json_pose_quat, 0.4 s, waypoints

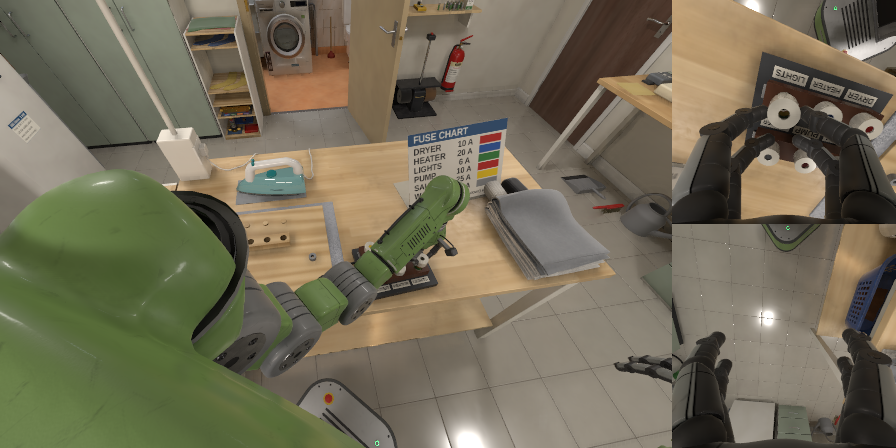R 468 -414 205, 0 1 -100, 58 81 1, 126, tips 18 -74 147, 18 74 147, -18 74 147, -18 -74 147. L 565 93 93, 0 0 -100, -91 42 0, 31, tips 19 23 147, 18 -24 147, -18 -18 146, -18 18 146. Base. Head 37 53. Camera 93 43 776, 48 37 -80, 60 -80 0
{"right": {"position": [0.468, -0.414, 0.205], "rotation": [0.000, 0.307, 0.952, 0.004], "gripper": 0.126, "thumb": [0.018, -0.074, 0.147], "index": [0.018, 0.074, 0.147], "middle": [-0.018, 0.074, 0.147], "ring": [-0.018, -0.074, 0.147]}, "left": {"position": [0.565, 0.093, 0.093], "rotation": [0.001, 0.539, -0.843, 0.001], "gripper": 0.031, "thumb": [0.019, 0.023, 0.147], "index": [0.018, -0.024, 0.147], "middle": [-0.018, -0.018, 0.146], "ring": [-0.018, 0.018, 0.146]}, "base": [0.000, 0.000, 0.000], "head": [0.648, 0.920]}

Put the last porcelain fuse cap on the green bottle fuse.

{"right": {"position": [0.469, -0.414, 0.205]}, "left": {"position": [0.565, 0.095, 0.079], "rotation": [0.001, 0.538, -0.843, 0.001], "gripper": 0.016, "thumb": [0.019, 0.015, 0.145], "index": [0.018, -0.012, 0.144], "middle": [-0.018, -0.012, 0.144], "ring": [-0.018, 0.012, 0.144]}, "head": [0.647, 0.920]}
